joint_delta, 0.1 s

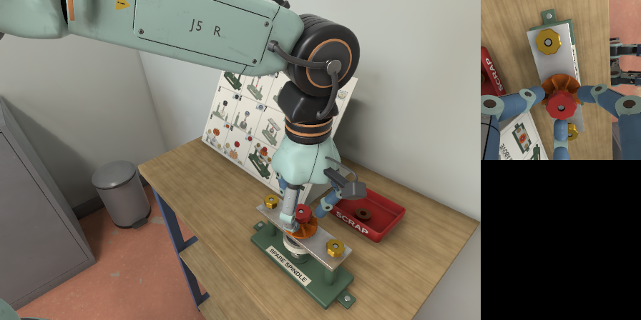R joints 25 14 88 5 68 -165, 442 -200 136, -1 1 -100, -75 66 1, 43, tips 0 -30 147, 26 15 146, -26 15 147. Torso joints 173. Base. Camera 183 -404 486, 47 65 -59, 77 -63 -9

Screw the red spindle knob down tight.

R498499501495499609472t500512500i490495500m511494500 B500500500
